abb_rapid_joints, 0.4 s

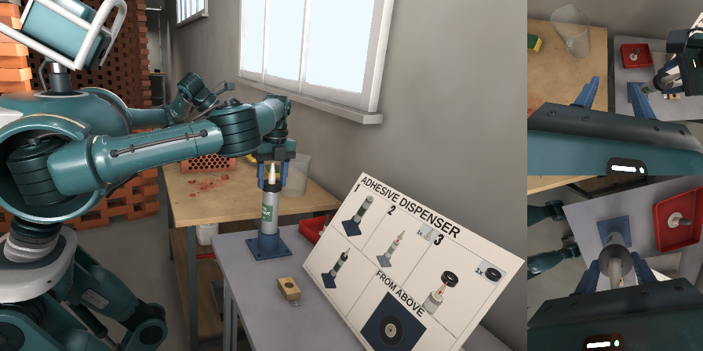R joints 103 6 -97 68 -76 89 146, 512 17 209, 0 1 -100, 99 10 0, 56. L joints 76 50 -51 133 -120 100 61, 456 179 298, 69 -8 -72, -12 -99 -1, 56. Torso joints 332. Base. Camera 235 -826 543, 27 90 -33, 96 -27 5
T_ROB_R: MoveAbsJ [103.1,5.7,-97.1,68.4,-75.6,89.2,146.0], vmax, fine, tool0;
T_ROB_R: g_MoveTo 55.7;
T_ROB_L: MoveAbsJ [75.9,50.2,-50.8,132.6,-120.2,99.6,60.9], vmax, fine, tool0;
T_ROB_L: g_MoveTo 55.8;
Set_torso [331.5];
Set_base [0.0,0.0,0.0];

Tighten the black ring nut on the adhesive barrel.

T_ROB_R: MoveAbsJ [103.8,5.7,-98.0,68.6,-74.8,88.5,162.9], vmax, fine, tool0;
T_ROB_R: g_MoveTo 45.5;
Set_base [0.1,0.0,0.0];
